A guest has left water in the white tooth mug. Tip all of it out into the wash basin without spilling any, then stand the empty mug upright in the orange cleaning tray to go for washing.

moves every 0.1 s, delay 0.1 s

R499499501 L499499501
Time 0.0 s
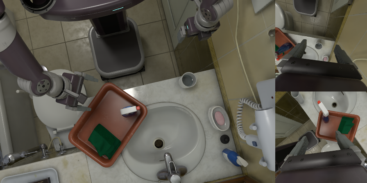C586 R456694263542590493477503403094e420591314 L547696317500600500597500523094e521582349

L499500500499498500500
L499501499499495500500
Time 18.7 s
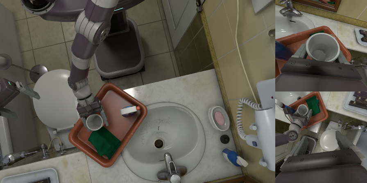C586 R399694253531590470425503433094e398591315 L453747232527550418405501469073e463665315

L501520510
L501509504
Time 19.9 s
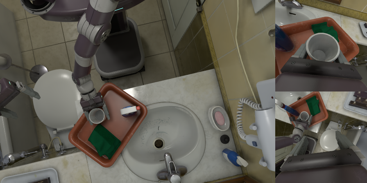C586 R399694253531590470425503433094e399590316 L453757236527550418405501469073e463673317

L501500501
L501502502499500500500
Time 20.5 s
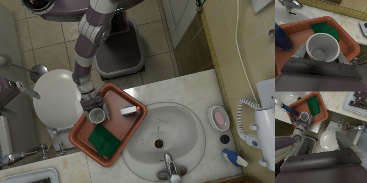C586 R399694253531590470425503433094e399590316 L453758237528549417405501469073e462675317

L500503502499500500500
L500502502
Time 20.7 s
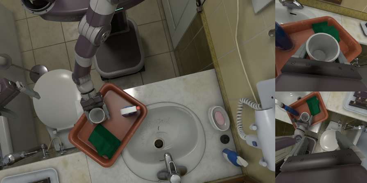C586 R399694253531590470425503433094e399590316 L453759237529548417405502468073e462677318

L500503502
L500502501
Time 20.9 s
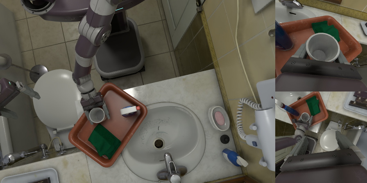C586 R399694253531590470425503433094e399590316 L453760237529547417405502469073e462678318

L501499501
hold
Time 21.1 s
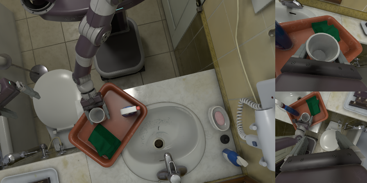C586 R399694253531590470425503433094e399590316 L453760237529547416405502469073e462679318

hold
hold
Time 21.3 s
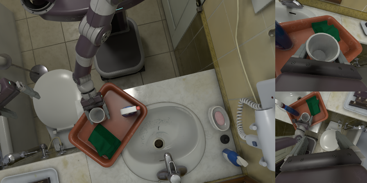C586 R399694253531590470425503433094e399591315 L453760237528547416405502469073e462678318

hold
hold
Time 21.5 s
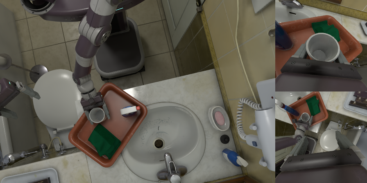C586 R399694253531590470425503433094e399591315 L453760237528547417405502469073e462678318

L500499501500500500521
hold
